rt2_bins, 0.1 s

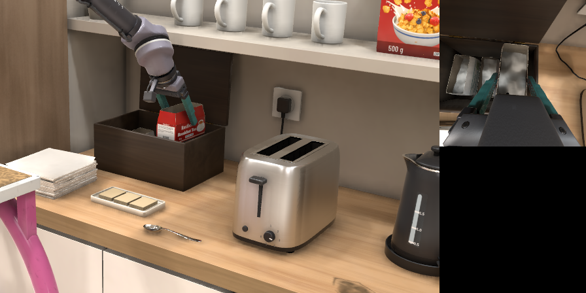R 315 697 166, -1 54 -84, 100 1 0, 65. Camera 1317 -737 632, -50 81 -30, 85 53 4

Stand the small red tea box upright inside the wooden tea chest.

0 128 129 115 128 128 128 56
